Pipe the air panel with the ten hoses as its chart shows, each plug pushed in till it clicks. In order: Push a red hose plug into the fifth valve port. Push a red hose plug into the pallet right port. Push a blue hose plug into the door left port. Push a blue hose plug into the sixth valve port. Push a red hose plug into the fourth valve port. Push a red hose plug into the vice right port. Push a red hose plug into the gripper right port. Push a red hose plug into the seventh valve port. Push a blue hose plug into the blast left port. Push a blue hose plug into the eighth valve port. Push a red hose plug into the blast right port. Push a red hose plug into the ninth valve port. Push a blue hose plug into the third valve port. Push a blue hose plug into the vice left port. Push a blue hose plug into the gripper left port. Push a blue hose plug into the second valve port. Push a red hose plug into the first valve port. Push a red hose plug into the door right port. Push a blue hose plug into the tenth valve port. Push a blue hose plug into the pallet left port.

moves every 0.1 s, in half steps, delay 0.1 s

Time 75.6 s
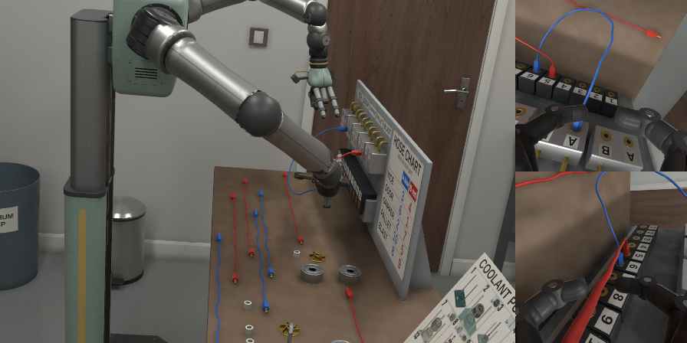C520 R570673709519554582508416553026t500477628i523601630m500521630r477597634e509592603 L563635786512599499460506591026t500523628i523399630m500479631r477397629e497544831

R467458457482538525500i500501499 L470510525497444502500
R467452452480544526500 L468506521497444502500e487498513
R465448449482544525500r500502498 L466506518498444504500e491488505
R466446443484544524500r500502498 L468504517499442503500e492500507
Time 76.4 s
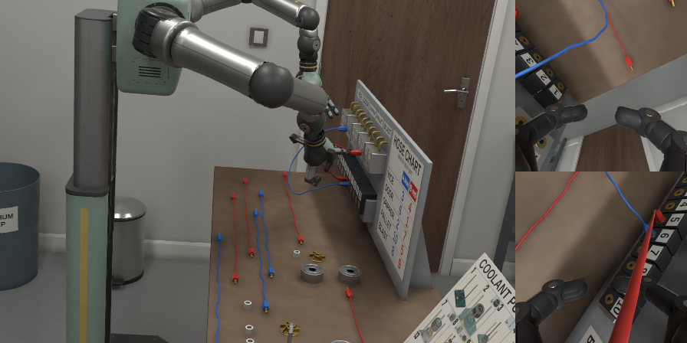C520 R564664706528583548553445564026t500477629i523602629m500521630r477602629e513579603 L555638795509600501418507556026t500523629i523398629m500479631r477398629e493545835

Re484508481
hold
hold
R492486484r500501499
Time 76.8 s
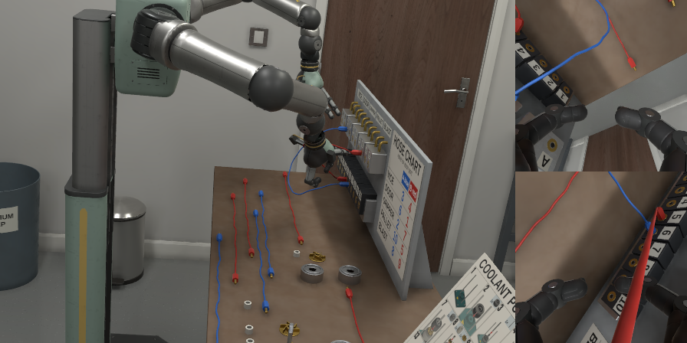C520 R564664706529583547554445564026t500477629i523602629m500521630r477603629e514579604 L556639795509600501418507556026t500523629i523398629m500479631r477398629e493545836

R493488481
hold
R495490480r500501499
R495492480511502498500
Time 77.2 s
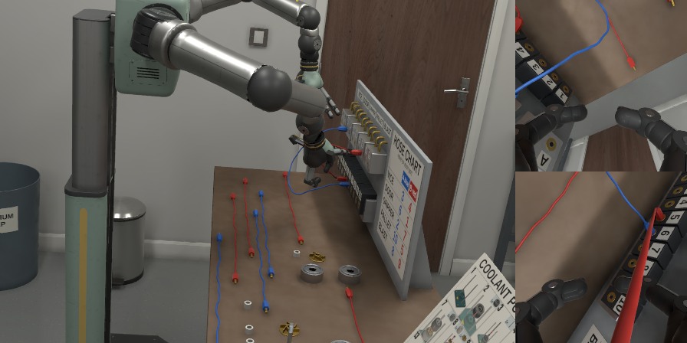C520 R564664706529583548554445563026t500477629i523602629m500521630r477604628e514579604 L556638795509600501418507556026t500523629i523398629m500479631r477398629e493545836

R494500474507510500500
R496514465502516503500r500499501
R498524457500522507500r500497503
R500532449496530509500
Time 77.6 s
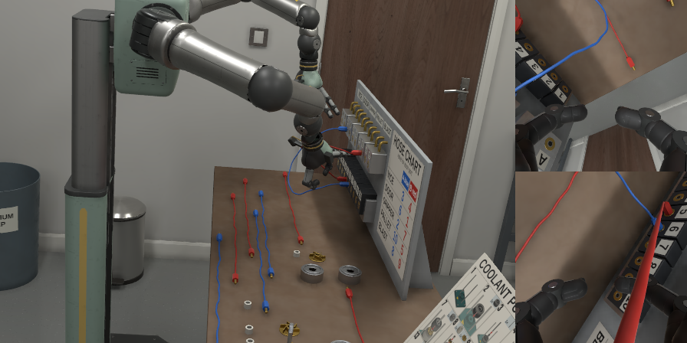C520 R563667704530586541559449562026t500477629i523602629m500521630r477609622e515580606 L555638795509600501418507556026t500523629i523398629m500479631r477398629e493545836

R502538441492538514500r500492508
R501536439491542517500r500491509
R493522457489538513500r500498502
R490516464485536514500
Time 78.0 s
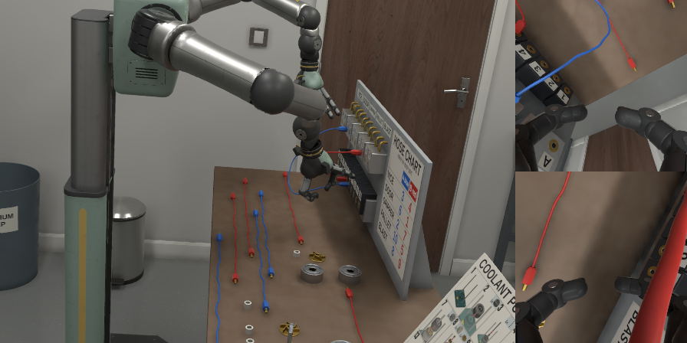C520 R564675692530593522579462549026t500477629i523602629m500521630r477602630e517581609 L556638793509600502418506557026t500523629i523398629m500479631r477398629e493545835

R488512468482534513500
R489510467482534513500
R491506466480534514500e523494542
R489502462480534514500e525484546
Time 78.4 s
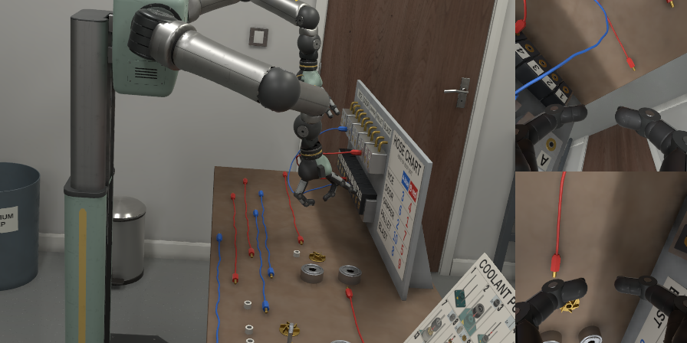C520 R561677684523597502592477531026t500477629i523602629m500521630r477602629e522581617 L555638794509600501418507556026t500523629i523398629m500479631r477398629e493545836

R486498462478532513500e527470549
R482496462478532513500e527462554
R485492463479530512500e523464549
R490492459481528511500e515468537
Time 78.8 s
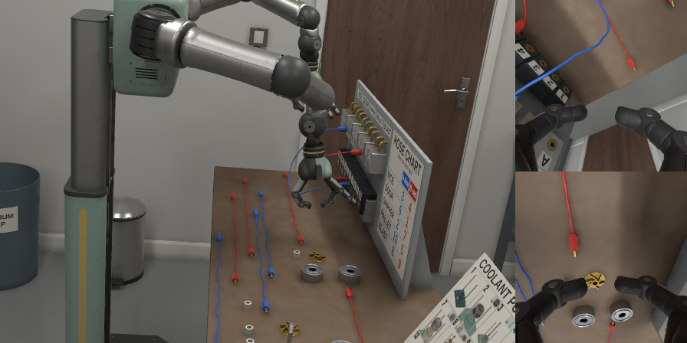C520 R558677676512598482599490510026t500477629i523602629m500521630r477602629e527574627 L556638794509600501418507556026t500523629i523398629m500479631r477398629e493545836

R495492456486520508500e510472524
R503492454493510504500e502470499
R508492455e498472489
R508492463
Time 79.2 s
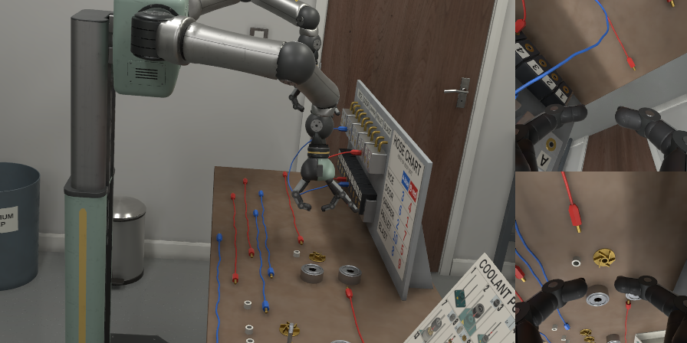C520 R559675666506597475600494501026t500477629i523602629m500521630r477602629e527567628 L555638794509600501418507556026t500523629i523398629m500479631r477398629e493545836

R505492474
hold
R500498496
R499498498
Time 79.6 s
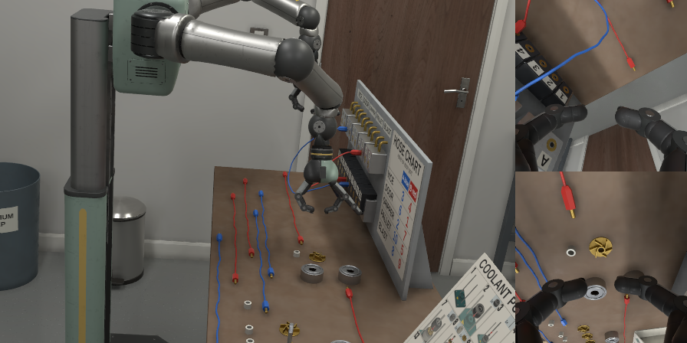C520 R560675663506597476600494501026t500477629i523602629m500521630r477602629e527566625 L555638794509600501418507556026t500523629i523398629m500479631r477398629e493545836

hold
hold
hold
hold
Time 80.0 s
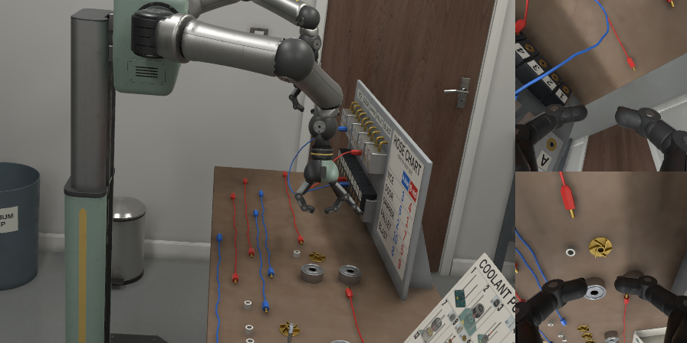C520 R560675663506597475600494501026t500477629i523602629m500521630r477602629e526566625 L555638794509600501418507556026t500523629i523398629m500479631r477398629e493545836

R496498500
hold
hold
R497498499
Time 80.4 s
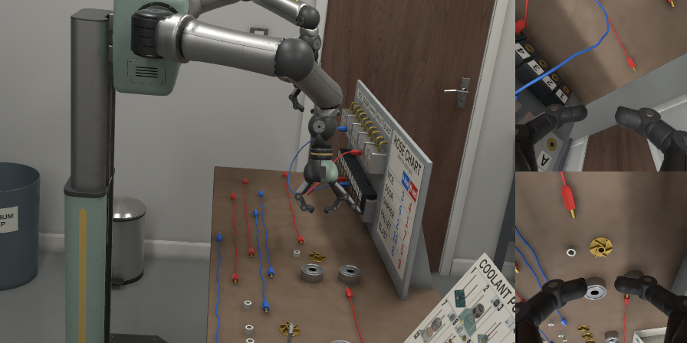C520 R559675663506597475600494501026t500477629i523602629m500521630r477602629e526566625 L555638794509600501418507556026t500523629i523398629m500479631r477398629e493545836

hold
R497498499
hold
hold
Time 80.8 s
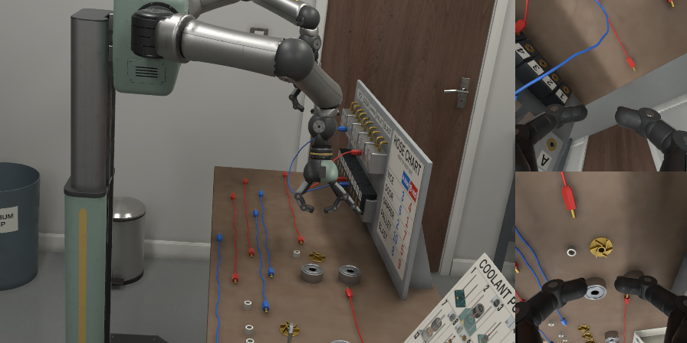C520 R559674663506597475600494501026t500477629i523602629m500521630r477602629e526566625 L555638794509600501418507556026t500523629i523398629m500479631r477398629e493545836

hold
hold
hold
hold
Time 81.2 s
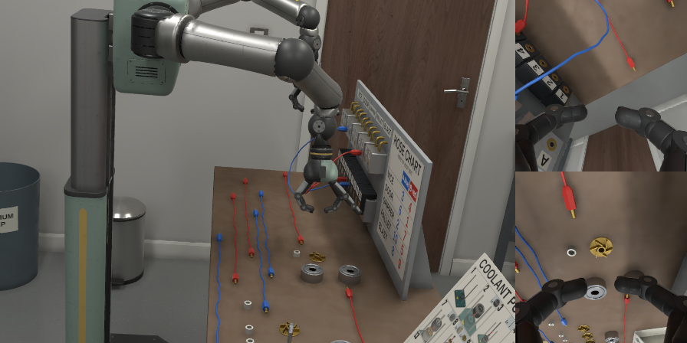C520 R559674663506597475600494501026t500477629i523602629m500521630r477602629e527566625 L555638794509600501418507556026t500523629i523398629m500479631r477398629e493545836

hold
hold
R495500503503500501500 L496498500500496500500
R492500507 L493500504498488501500
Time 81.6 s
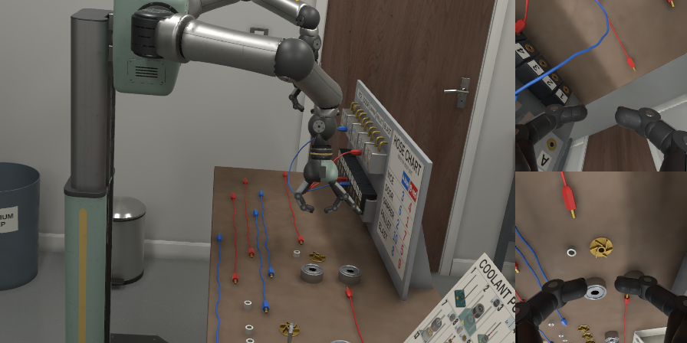C520 R559675664506597476600494501026t500477629i523602629m500521630r477602629e526566625 L555638794509600501417507555026t500523629i523398629m500479631r477398629e493545836

R485504518508500502500 L486506511498474501500
R479506531514498501500 L480516517498462501500
R474508539519498500500 L479542519498456504500
R473510541519498500500 L481568518498456504500
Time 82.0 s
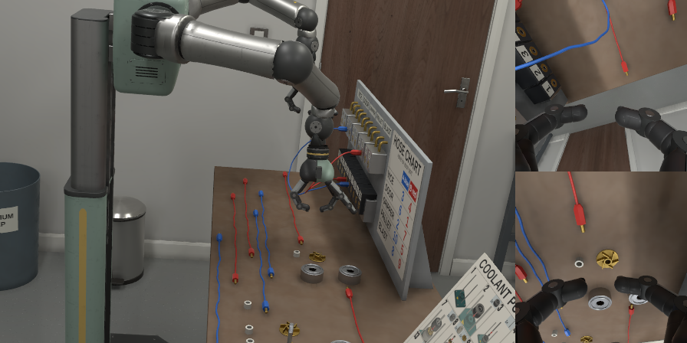C520 R555676670505599485600495501026t500477629i523602629m500521630r477602629e525568622 L552643798507600502406506532026t500523629i523398629m500479631r477398629e491549838

R475510540517498501500 L483596515498464501500
R478510537517498501500 L486614511498472501500e515556494
R485506525513500502500e498506492 L486620511498476501500e518556491
R489502513508500502500 L486618511498480501500e517560490
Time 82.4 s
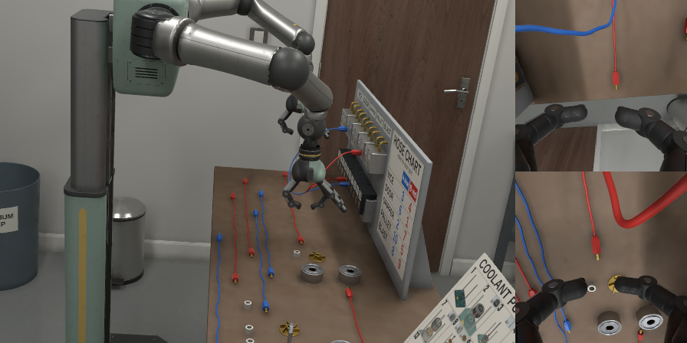C520 R551679678504600497600496502026t500477629i523602629m500521630r477602629e524571620 L549667801504600502400504509026t500523629i523398629m500479631r477398629e493561838

L485602514499486498500
R496500500 L480588517499490498500
L480568517
L481548516
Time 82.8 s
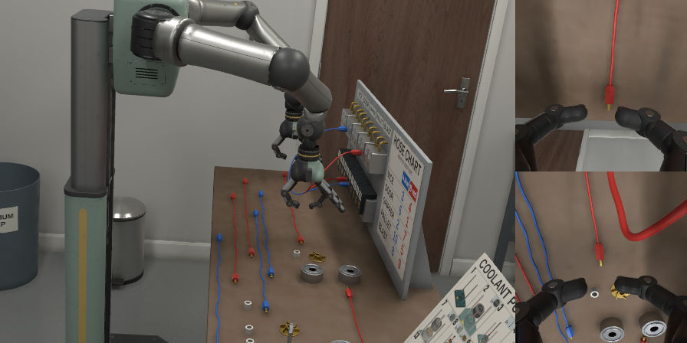C520 R551678679504600498600496502026t500477629i523602629m500521630r477602629e524571620 L546688805504600501400504500026t500523629i523398629m500479631r477398629e494571837

L489526509
L494510501
hold
L497498499
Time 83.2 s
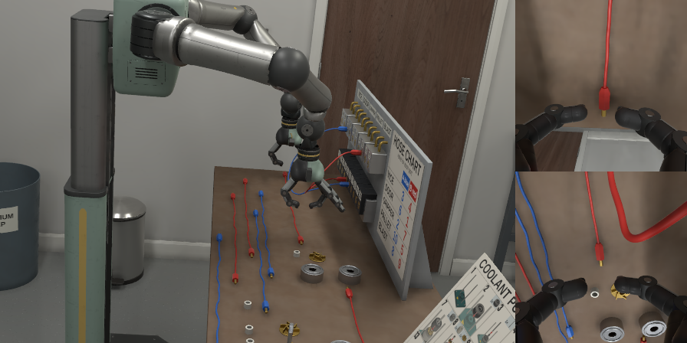C520 R551678679504600498600496502026t500477629i523602629m500521630r477602629e524571620 L545692806504600501400504501026t500523629i523398629m500479631r477398629e493573838

hold
hold
R496500505
R497500514
R496500533
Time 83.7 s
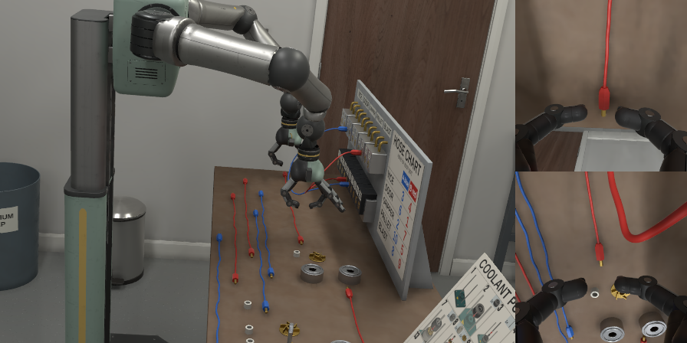C520 R550679680504600498600496502026t500477629i523602629m500521630r477602629e525571621 L545692806505600501400504501026t500523629i523398629m500479631r477398629e493573838

R494500552
R491500566
R490502573499500498500e519506568
R490502573e517506571
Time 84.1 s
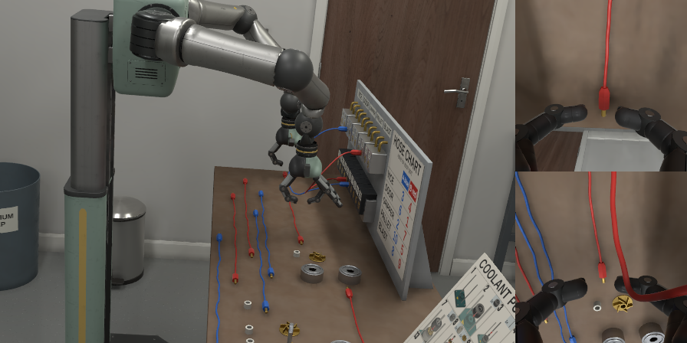C520 R549679692504600498600496502026t500477629i523602629m500521630r477602629e528573633 L545692806504600501400504501026t500523629i523398629m500479631r477398629e493573838

R491502571e513508569
R491502559
R495502538
R499504491502500499500
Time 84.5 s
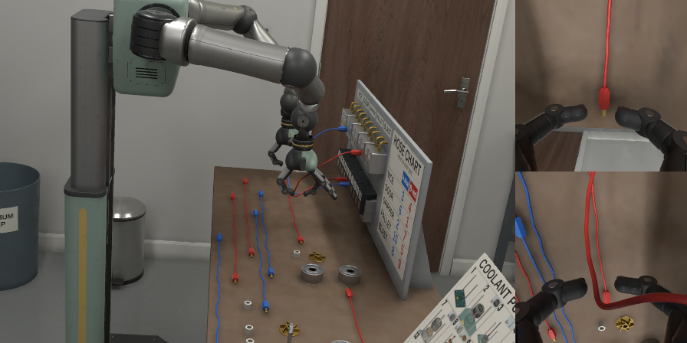C520 R548680707504600498600496502026t500477629i523602629m500521630r477602629e531574645 L545692806504600501400504501026t500523629i523398629m500479631r477398629e493573838

R502506445
R504506414
R505508404e484494426
R505516411e482498434
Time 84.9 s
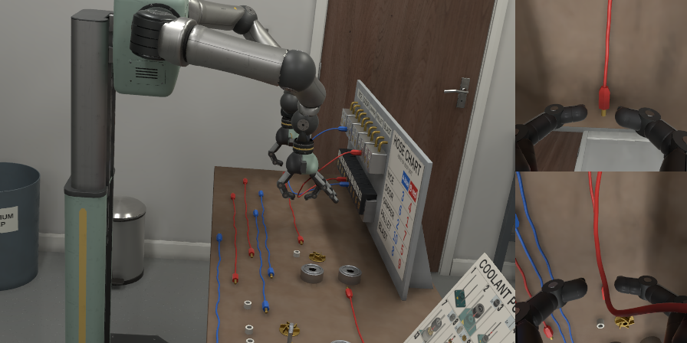C520 R549681695505600498600496501026t500477629i523602629m500521630r477602629e528574631 L545692806504600501400504501026t500523629i523398629m500479631r477398629e493573838

R506522424e482504446
R503526447
R501528467
R500518484
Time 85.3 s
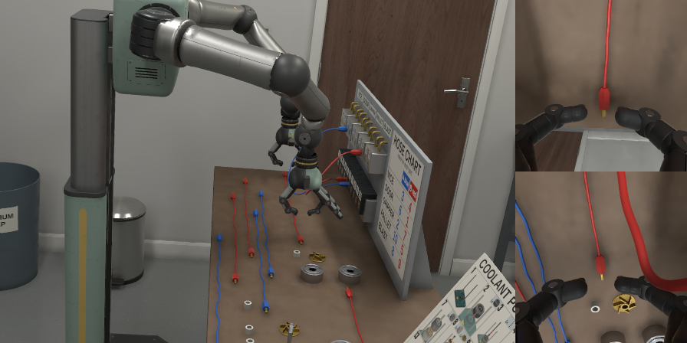C520 R550687680504600498600496502026t500477629i523602629m500521630r477602629e524576622 L545692806505600501400504501026t500523629i523398629m500479631r477398629e493573838

R500506493
hold
hold
hold
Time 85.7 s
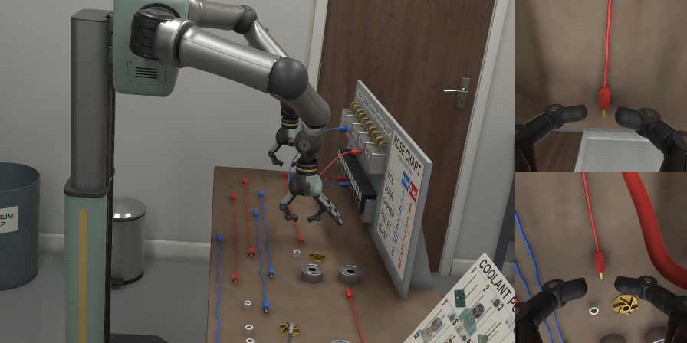C520 R551689679505600498600496502026t500477629i523602629m500521630r477602629e524576622 L545692806504600501400504501026t500523629i523398629m500479631r477398629e493573838

hold
R499506498 L497504499
R500520500500498500500 L497512499500498500500
R498536501500496500500 L497520499502494499500
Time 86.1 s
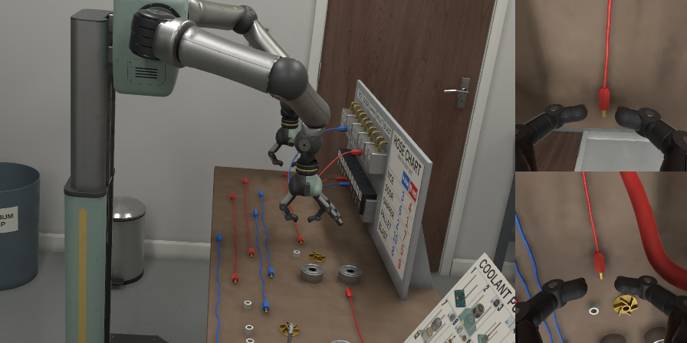C520 R551690679505600498600496502026t500477629i523602629m500521630r477602629e524578622 L545693806504600501400504500026t500523629i523398629m500479631r477398629e493574837

R498548501502494499500 L497528499502492499500
R499550498502494499500 L497530499
R499540498500496500500 L496528498500498500500
R499532498 L497524499500498500500
